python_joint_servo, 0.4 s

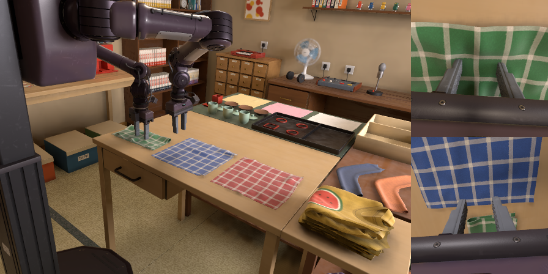R joints 87 39 -112 101 -65 -10 63, 456 -167 882, 6 0 -100, -100 3 -6, 36. L joints 65 18 -98 78 -69 -20 146, 446 45 794, 1 0 -100, -3 -100 0, 50. Torso joints 798. Base. Camera -415 -887 1332, 76 52 -39, 58 -81 6
right.servo_j([1.526, 0.676, -1.961, 1.765, -1.136, -0.168, 1.100])
right.gripper.move(0.036)
left.servo_j([1.142, 0.306, -1.709, 1.361, -1.205, -0.350, 2.556])
left.gripper.move(0.050)
torso.move(0.798)
base.move(0.000, 0.000, 0.000)

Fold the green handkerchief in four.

right.servo_j([1.526, 0.677, -1.961, 1.766, -1.137, -0.168, 1.101])
left.servo_j([1.152, 0.309, -1.698, 1.378, -1.234, -0.344, 2.569])
